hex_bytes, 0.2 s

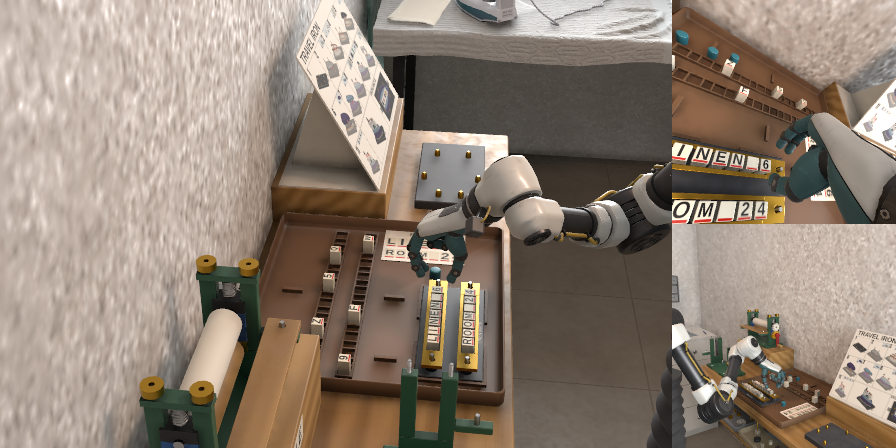R 162 940 1322, 0 100 3, -89 -2 46, 35, tips 15 22 124, 24 72 125, 6 72 125, -10 40 64, -21 39 58. Base. Camera 1874, 0 54 84, 100 1 0

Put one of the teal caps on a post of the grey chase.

6AA8968138098179CAA308008008008008008008008008008017FF80C7F97FF80D800800800
